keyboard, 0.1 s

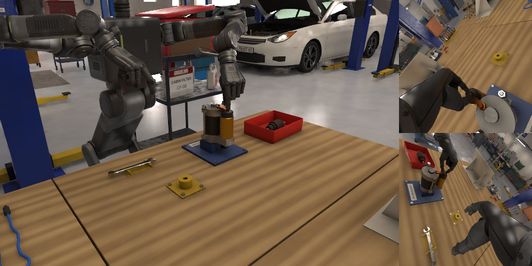R -197 231 871, 0 100 0, 97 0 -23, 92, tips 15 -7 124, 24 100 125, 6 100 125, -10 40 66, -22 39 59. L 92 308 990, -1 100 -1, -19 1 98, 1, tips 16 -36 124, 16 -58 126, 7 -45 62, -10 -42 56, -22 -42 51. Base. Camera 1312, -1 39 92, 100 2 0

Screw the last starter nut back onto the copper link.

L> e7 x1
